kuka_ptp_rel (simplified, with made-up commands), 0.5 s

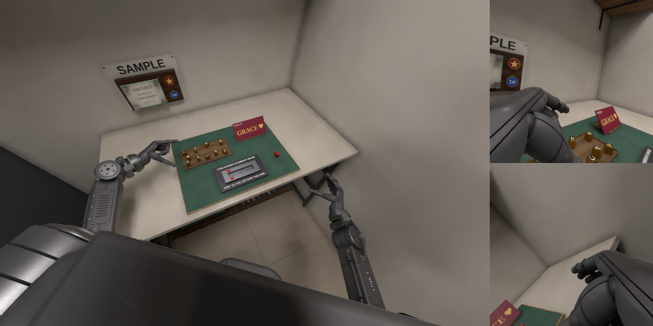R joints -17 17 -4 102 -48 9 147, 484 -191 74, 62 78 -10, 79 -61 7, 81, tips 13 -10 103, 18 89 104, 3 90 105, -11 90 102, -24 88 86. L joints -13 26 33 100 99 -57 -16, 447 371 144, 40 -77 -50, -90 -23 -36, 60, tips 13 11 103, 13 -88 104, 5 -37 63, -8 -34 56, -18 -33 50. Torso joints 763. Base. Camera 122 18 624, 57 14 -81, 23 -97 0

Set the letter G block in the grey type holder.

R: PTP_REL {A1 -0.14, A2 0.05, A3 0.01, A4 0.24, A5 0.00, A6 -0.08, A7 0.03}
L: PTP_REL {A1 25.44, A2 18.15, A3 -30.31, A4 -12.07, A5 -17.35, A6 -6.39, A7 -31.29}
L: GRIP(59.8)
